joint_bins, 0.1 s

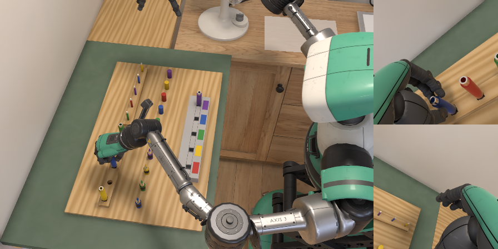R joints 133 46 -80 73 -100 93 -148, 624 -293 340, 0 1 -100, 99 -13 0, 96, tips 15 -12 123, 21 106 124, 4 106 125, -13 107 122, -28 104 102. L joints 107 26 -89 76 57 -67 57, 709 73 76, 9 1 -100, -100 0 -9, 13, tips 15 -32 125, 24 -61 125, 6 -58 126, -10 -40 66, -22 -39 60. Torso joints 150. Base. Camera 387 698 1121, 9 -59 -80, -99 -15 0

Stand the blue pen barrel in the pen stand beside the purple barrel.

128 128 128 128 128 128 128 255 128 128 128 128 128 128 128 128 128 128 128 128 128 128 128 128 128 128 128 128 128 128 24 128 130 127 128 129 128 128 126 127 128 128 128 128 128 128 128 128 128 128
